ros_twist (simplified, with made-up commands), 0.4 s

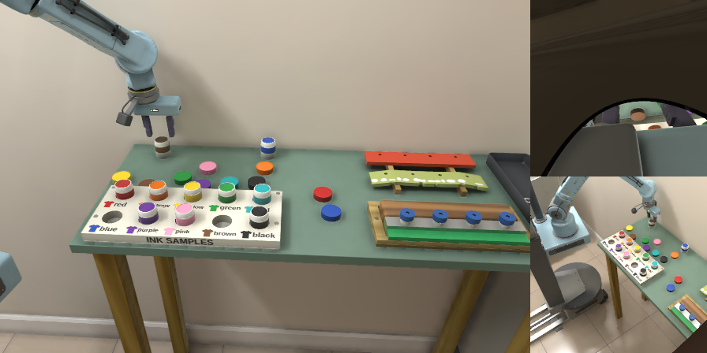R 514 -268 69, 7 1 -100, 20 -98 0, 43. Base. Camera -274 -748 535, 80 20 -56, 24 -97 0

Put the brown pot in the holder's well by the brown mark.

twist: {linear: {x: 0.001, y: 0.000, z: -0.020}, angular: {x: 0.00, y: 0.00, z: 0.00}}
gripper: {position: 0.043}
cmd_vel: {linear: {x: 0.000, y: 0.000}, angular: {z: 0.000}}
